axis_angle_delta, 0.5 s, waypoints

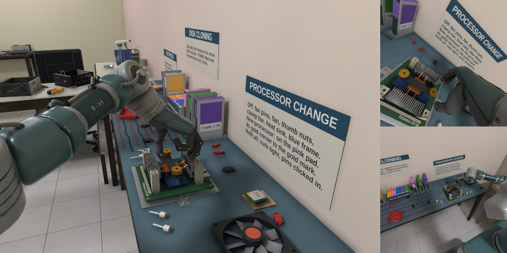R 557 -210 105, 0 -1 -100, 100 -4 0, 54, tips 15 13 124, 23 82 125, 7 81 125, -10 40 66, -21 39 60. Base. Camera 371 -773 429, 34 86 -38, 93 -37 -1

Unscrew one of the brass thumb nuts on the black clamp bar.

position: -0.3 0.9 -0.6; rotation: 0.39 0.79 -0.47 0.3; gripper: 5.2; thumb: 0.0 0.2 0.0; index: 0.0 -0.2 0.0; middle: 0.0 -0.2 0.0; ring: 0.0 0.0 0.0; little: 0.0 0.0 0.0
base: 0.0 0.0 0.0
